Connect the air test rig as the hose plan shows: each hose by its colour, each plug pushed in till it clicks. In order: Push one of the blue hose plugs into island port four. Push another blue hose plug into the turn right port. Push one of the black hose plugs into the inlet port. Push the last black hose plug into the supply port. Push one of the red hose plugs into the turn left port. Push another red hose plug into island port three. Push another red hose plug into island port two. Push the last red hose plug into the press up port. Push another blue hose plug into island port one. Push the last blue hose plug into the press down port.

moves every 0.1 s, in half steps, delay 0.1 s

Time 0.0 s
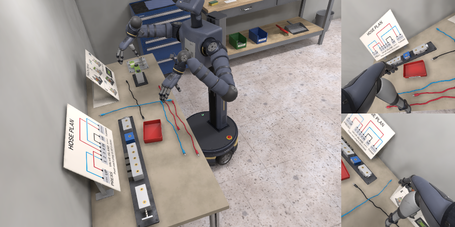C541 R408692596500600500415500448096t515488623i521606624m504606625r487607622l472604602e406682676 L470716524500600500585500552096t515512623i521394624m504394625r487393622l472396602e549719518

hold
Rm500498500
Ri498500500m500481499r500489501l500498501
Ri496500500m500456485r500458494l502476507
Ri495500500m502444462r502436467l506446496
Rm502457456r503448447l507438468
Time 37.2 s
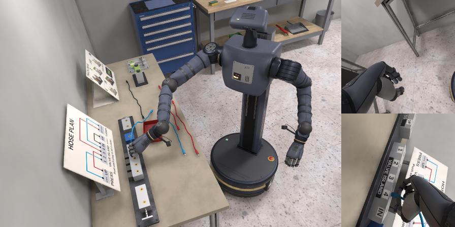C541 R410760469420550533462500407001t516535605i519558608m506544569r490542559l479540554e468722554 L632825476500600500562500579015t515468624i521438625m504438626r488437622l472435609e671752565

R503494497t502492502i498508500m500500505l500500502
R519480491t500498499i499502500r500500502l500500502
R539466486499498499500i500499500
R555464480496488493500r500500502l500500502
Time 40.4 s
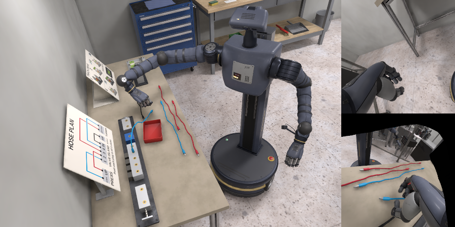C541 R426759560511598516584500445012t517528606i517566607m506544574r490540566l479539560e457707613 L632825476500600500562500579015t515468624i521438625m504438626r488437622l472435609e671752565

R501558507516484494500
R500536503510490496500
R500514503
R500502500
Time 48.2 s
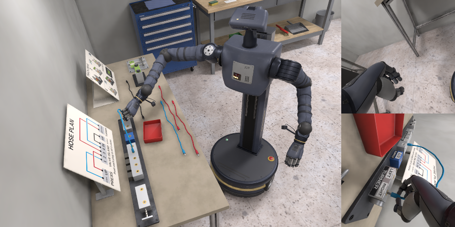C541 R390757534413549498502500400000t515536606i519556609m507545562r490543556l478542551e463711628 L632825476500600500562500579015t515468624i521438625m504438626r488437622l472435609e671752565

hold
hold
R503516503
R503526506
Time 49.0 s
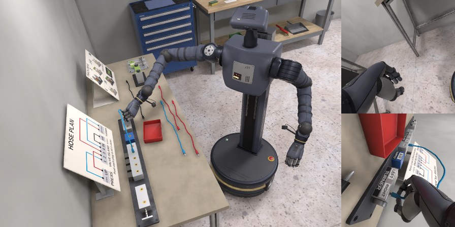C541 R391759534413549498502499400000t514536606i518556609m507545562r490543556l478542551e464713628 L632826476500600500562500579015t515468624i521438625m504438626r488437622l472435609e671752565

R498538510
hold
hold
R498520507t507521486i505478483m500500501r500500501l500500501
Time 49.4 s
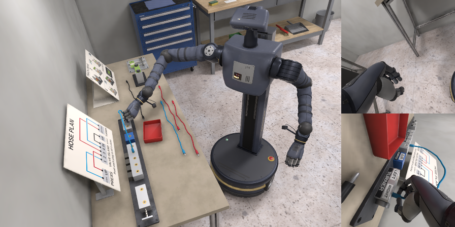C541 R391761534413549497502499400000t514536606i518557609m507545562r490543556l478542551e464713628 L632826476500600500562500579015t515468624i521438625m504438626r488437622l472435609e671752565

R498512504t506511494i503488491m500499505r500500503l501499503
R500506503t504499499i500502497m500499509r500498507l501498506
R501500501t503494501i499507499m500501508r500498508l501498507
R500496500t503493502i499507500m500500506r500498506
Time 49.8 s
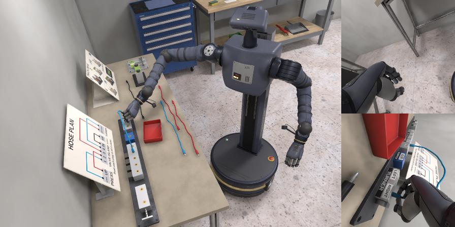C541 R391761534414551498502500400000t516536605i518559608m507544569r490542560l479540555e464713628 L632825476500600500562500579015t515468624i521438625m504438626r488437622l472435609e671752565

R497488497t502493502i499506500m500499504r500498504l500499504
R497484497t501498500i500502500m500499503r500500503l500500501
R497486500i500499500r500500503l500500501
R499492501
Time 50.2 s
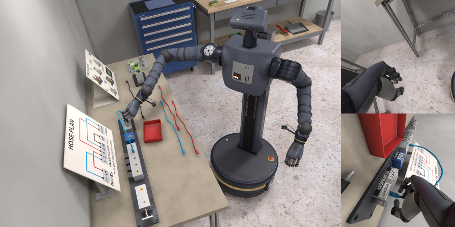C541 R391759534414550498502500400010t518529607i518565608m507543574r490540566l478539559e463712629 L632825476500600500562500579015t515468624i521438625m504438626r488437622l472435609e671752565

Rt499501500m499500501r500500501
Rr500500499
hold
hold
Rm500501500
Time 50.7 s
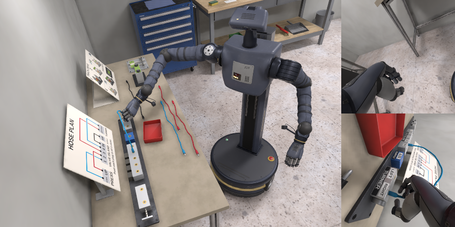C541 R391758534414550498502500400008t517530606i518564608m506543574r490540566l478539560e463711629 L632825476500600500562500579015t515468624i521438625m504438626r488437622l472435609e671752565

R499500501
R498500504
hold
Rm500500501
hold
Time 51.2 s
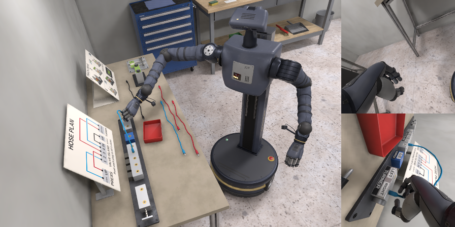C541 R391758535414550498502500400008t517531606i518564608m506544574r490540566l478539560e464711629 L632825476500600500562500579015t515468624i521438625m504438626r488437622l472435609e671752565

hold
Rt500505500i500495500
hold
Ri501495500
Ri501494500
hold
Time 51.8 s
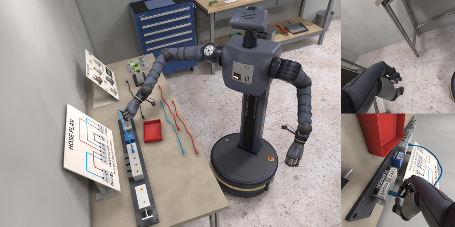C541 R391758535414550498502500400001t517535606i518558608m506544574r490540566l478539560e464711629 L632825476500600500562500579015t515468624i521438625m504438626r488437622l472435609e671752565

Rt500501500i500499500
Rt500502500
Ri500501499
Rt500503500
Rt500504500
Rt500504500
Rt500504500
Rt501499499
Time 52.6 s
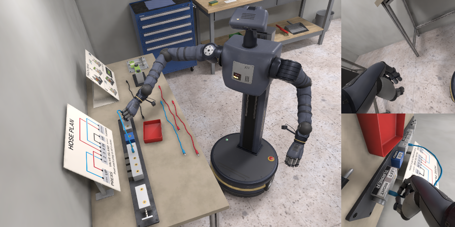C541 R391758535414550499502500400000t517540607i518559608m506544575r490540566l478539560e464711629 L632825476500600500562500579015t515468624i521438625m504438626r488437622l472435609e671752565

Rt501506496i501492496m500500498r500500498l501500499
R499500496t502511492i502488493m500500497r500500497l501500497
Rt502511493m500500497
Rm500500497r500500497
R501502499m500500497r500500497l500500498
R503506500m500500497l500500498
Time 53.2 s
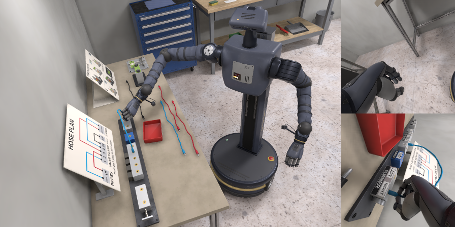C541 R390758535414550499502500400000t518539606i518557608m506544572r490540563l479539557e463711629 L632825476500600500562500579015t515468624i521438625m504438626r488437622l472435609e671752565

R501512501t502512493i503489494m500500497r500500497l500500498
R503518503t502514491i503487492m500500497r500500497l501501498
R501526504t502516490i502484490m500500497l501501498
R504536507t502519488i500482488m500500497r500501497l500501498
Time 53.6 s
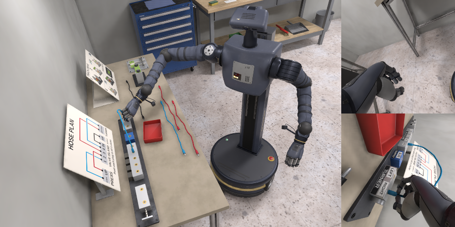C541 R390757534413549498502499400000t519540606i522557608m506544568r490540560l479540554e463711629 L632825476500600500562500579015t515468624i521438625m504438626r488437622l472435609e671752565

R501536507t504520486i504480486m500500497l500500498
R501536507t505521485i505478485m500500497l500501498
R503536506m500501498r500501499
Rr500501499l500501499
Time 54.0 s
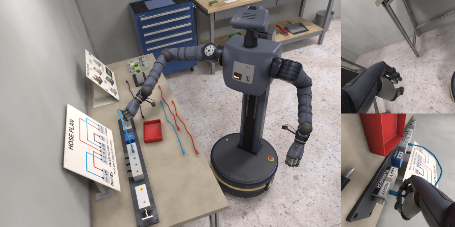C541 R390758535413549498502499400000t516541605i518558608m506544564r490541557l479541552e464712629 L633826476500600500562500579015t515468624i521438625m504438626r488437622l472435609e671752565

hold
R503536506
R503530506t505518487i505480486m500500501r500501500
R501520504t503507494i502490493m500499505r500500503l501498502
R500510503t502493501i500503499m500500506r500499508l500499504
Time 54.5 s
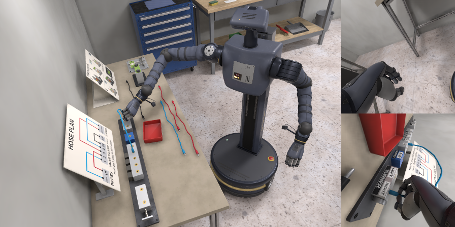C541 R390758535413549498502499400000t516542605i518558608m506545563r490542557l478542551e464712629 L632826476500600500562500579015t515468624i521438625m504438626r488437622l472435609e671752565

R501502501t502487501i499508500m500498507l500498505 L497498500
R501496501t502485503i499509501m500500503l500499504
R499492501t500490502i499507501m500500502r499500504l500500502
R509486498t500497500i500502500m500500504r499500504l500500502
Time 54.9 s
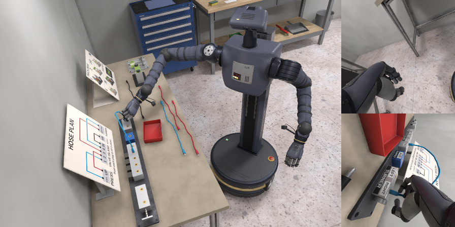C541 R390758535414551499502500400011t518529607i517566608m506544570r490541564l478539556e464711629 L632825476500600500562500579015t515468624i521438625m504438626r488437622l472435609e671752565

R528474498i500499500
R538468500500504494500r500500502l500500502
R535476500499512484500r500500499 L501500501
R530486500498520477500l501500501
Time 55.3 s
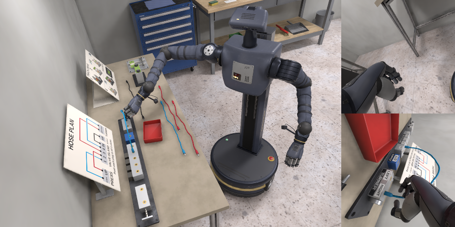C541 R396753535415553500500500400012t518528606i517566608m506543574r490541568l478540558e464708631 L632825476500600500562500579015t515468624i521438625m504438626r488437622l472435609e671752565

R526492498498522472500
R524492500498524472500
R524492502496524471500e492492486
R525494507496524471500e495492491
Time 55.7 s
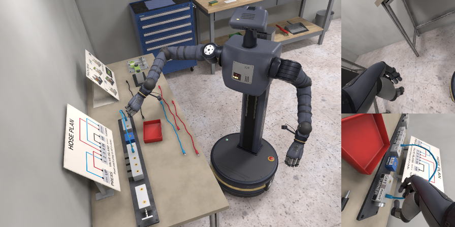C541 R402752536429569512483500401012t518528606i517566608m506543574r490540567l479540559e463708629 L632825476500600500562500579015t515468624i521438625m504438626r488437622l472435609e671752565

R524496511494524473500
R522500512493524471500
R519502515491524473500
R516504518490522474500
